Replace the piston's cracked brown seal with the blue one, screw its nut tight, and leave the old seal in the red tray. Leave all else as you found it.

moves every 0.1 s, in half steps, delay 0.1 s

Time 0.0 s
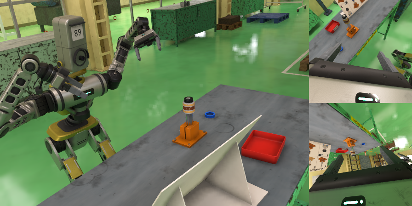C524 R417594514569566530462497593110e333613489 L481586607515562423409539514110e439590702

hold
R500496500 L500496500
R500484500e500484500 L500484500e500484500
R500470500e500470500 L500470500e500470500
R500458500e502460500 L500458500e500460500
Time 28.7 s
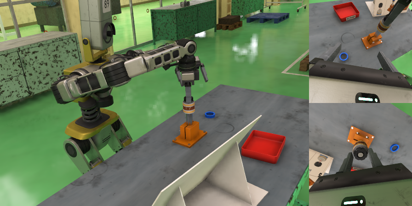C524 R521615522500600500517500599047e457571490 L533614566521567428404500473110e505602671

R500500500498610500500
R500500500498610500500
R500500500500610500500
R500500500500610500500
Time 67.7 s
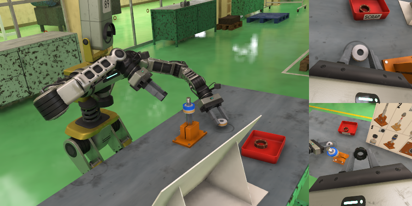C524 R496597490572565476480487403037e409579451 L559651537541566437416500445047e520621642

L452410490500512500500
L446412488500512500500
L444414488500512500500
L444412488500514500500
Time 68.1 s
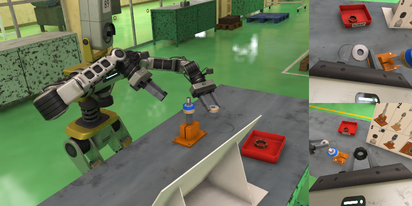C524 R496597490572565476480487403037e409579451 L548632535535566434412500453047e522615642

L444412488500514500500e514466482
L444414486498514500500e514464476
L442416482498514500500e516464468
L440424476500514500500e518468458
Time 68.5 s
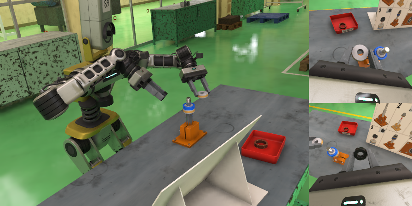C524 R496597490572565476480487403037e409579451 L536613533528566430407500462047e525607637

L440444460500514500500e516472442
L444468448500514500500
L460500454500510500500
L476526468500506500500
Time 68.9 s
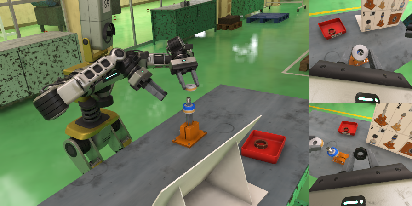C524 R496597490572565476480487403037e409579451 L522604523521566428404500472047e529602623

L490526484
L496516494
L498506500
hold
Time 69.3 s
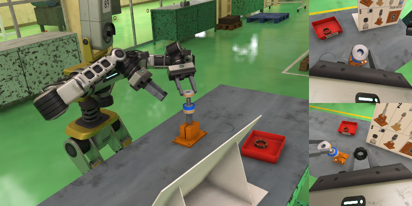C524 R496597490572565476480487403037e409579451 L521608520520566428404500474047e528604622

hold
L502510500
L502520498
L502526498
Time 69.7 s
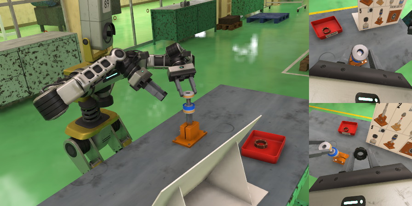C524 R496596490572565476480487403037e409579451 L521610520520566428404500474047e528605622

L500526500
L500528502
L500526502
L500522500
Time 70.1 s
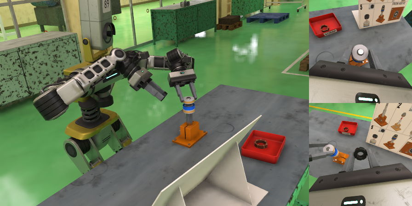C524 R496596490572565476480487403037e409579451 L521615520520566427404500474047e528608624

L500518502
L500508502
hold
hold
L500504502500500500525
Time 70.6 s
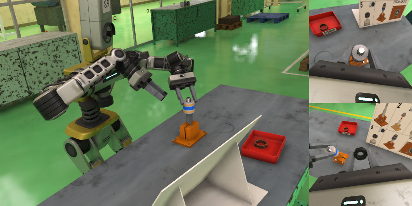C524 R496596490572565476480487403037e409579451 L521618520520566427404500474047e527610624

hold
hold
hold
R506502508502498506500 L496498514
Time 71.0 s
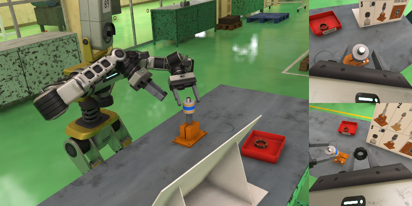C524 R496597490572565476480487403037e409579451 L521618520520566427404500474072e527610625

R520508524504494516500 L488496540
R530512538504492526500 L490488564
R534514544506490532500 L500476576
R536514546506490534500 L512466578
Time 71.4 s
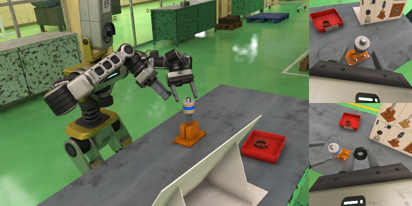C524 R501599497561578483488488401037e421576456 L520616533520566427404500473072e525608637

R534514544506490534500 L526464576
R534512544506490534500 L536474574
R534512544506490534500 L538492574
R534512546506490534500 L534506566
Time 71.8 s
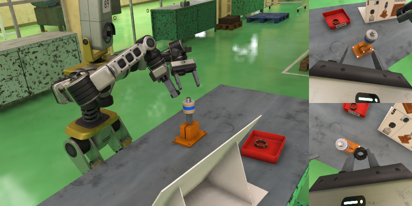C524 R509602507539592491499491400037e437573466 L527610549520566427404500474072e517603655

R534512544506490534500 L528512550
R534512542506492534500 L518510528
R534514542506492532500 L506504512
R530520540504492530500
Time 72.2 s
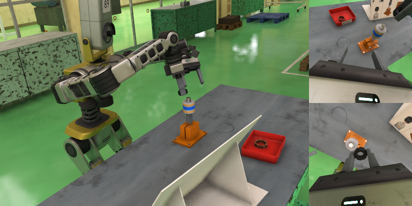C524 R516604515517599497506496400037e448572476 L531612556520566427404500474072e512601663

R524526534504492526500
R518526522504496516500
R508518508502500506500 L500500498
R502508500
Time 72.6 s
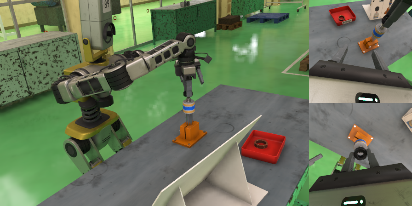C524 R521610522500600500511500401037e458574490 L531612557520566427404500474072e512601664

hold
hold
R500504500
R500508500
R500512498
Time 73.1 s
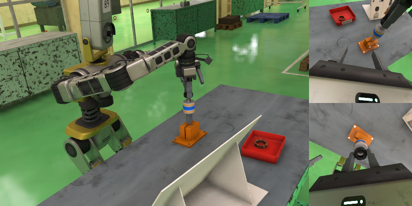C524 R521611522500600500511500401037e458574490 L531612556520566427404500474072e512601664

R500514500
R500516500500500502500
R500516500500506502500
R500510500500546500500
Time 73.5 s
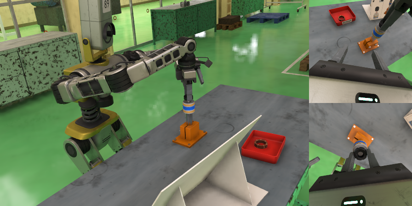C524 R521614522500600500510500401037e458576489 L531612556520566427404500474072e512601664

R500504500500588500500
R500504500500606500500
R500504500500610500500
R500504500500612500500
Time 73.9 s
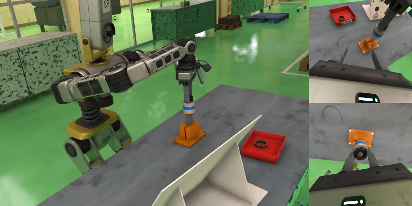C524 R521615522500600500449500414037e458575489 L530612556520566427404500474072e512601664

R500504500500612500500
R500504500500612500500
R500504500500612500500
R500504500500610500500e496488500
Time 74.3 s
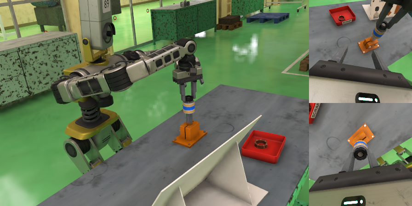C524 R521615522500600500402500481037e458574489 L530612556520566427404500474072e512601664

R500504500500610500500
R500504500500612500500
R500504500500612500500
R500504500500610502500
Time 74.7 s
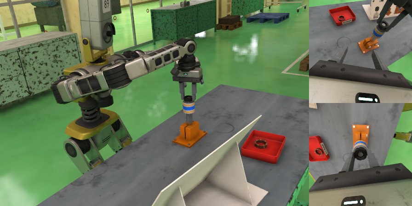C524 R521615522500600500420500560037e457572490 L530612556520566427404500474072e512601664

R500504500500610502500
R500504500500612500500
R500504500500612500500
R500504500500612500500
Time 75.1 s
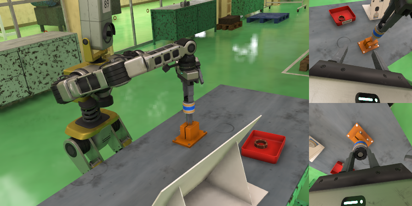C524 R521615522500600500480500598037e457570490 L530612557520566427404500474072e512601664

R500504500500610500500
R500504500500610500500
R500504500500612500500
R500502500500612500500e496484506
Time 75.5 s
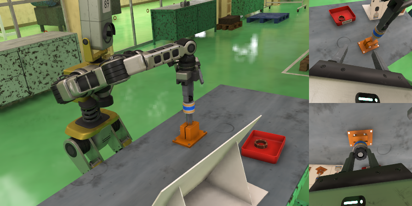C524 R521615522500600500567500574037e456568491 L530612556520566427404500474072e512601664

R500502500500610500500
R500502500500610500500
R500500500500610500500
R500500500500610500500
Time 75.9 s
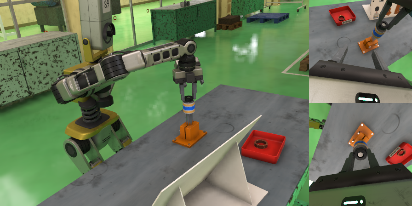C524 R521615522500600500600500510037e455565492 L530612556520566427404500474072e512601664

R500500500500602500500
R500500500500564500500
hold
R500500500500504500500
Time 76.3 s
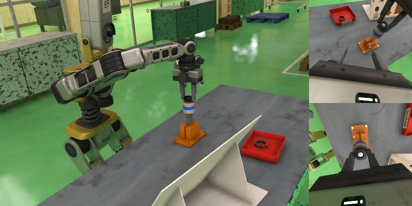C524 R521615522500600500583500444037e455563493 L531612556520566427404500474072e512601664

hold
hold
R500500500500500500510
hold
